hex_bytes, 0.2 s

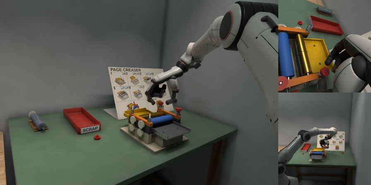R 122 216 805, -1 100 0, -100 -1 6, 27, tips 24 34 154, 22 103 164, 9 62 105, -14 57 93, -30 55 84. Base. Camera 335, 2 20 98, 100 -8 0

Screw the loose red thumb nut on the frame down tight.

800800800800800800D128008008008027FF803800800800800800800800800800800800800
